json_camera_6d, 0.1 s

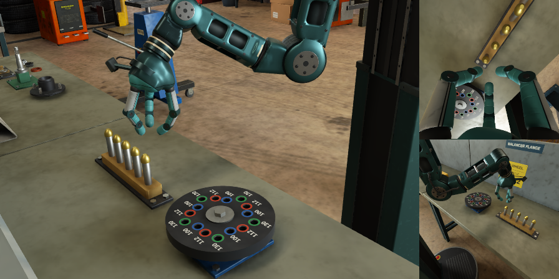R -127 -30 928, -9 88 46, 74 -25 62, 30, tips 0 -23 153, 20 12 152, -20 12 152. Base. Camera 547, -5 -90 -44
{"arm": {"position": [-0.127, -0.030, 0.928], "rotation": [-0.662, -0.395, 0.637, 0.744, -0.248, 0.620], "gripper": 0.030, "thumb": [0.000, -0.023, 0.153], "index": [0.020, 0.012, 0.152], "middle": [-0.020, 0.012, 0.152]}, "base": [0.000, 0.000, 0.000]}

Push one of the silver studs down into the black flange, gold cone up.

{"arm": {"position": [-0.139, -0.021, 0.928], "rotation": [-0.565, -0.376, 0.734, 0.825, -0.253, 0.505], "gripper": 0.030, "thumb": [0.000, -0.023, 0.153], "index": [0.020, 0.012, 0.153], "middle": [-0.020, 0.012, 0.153]}, "base": [0.000, 0.000, -0.001]}
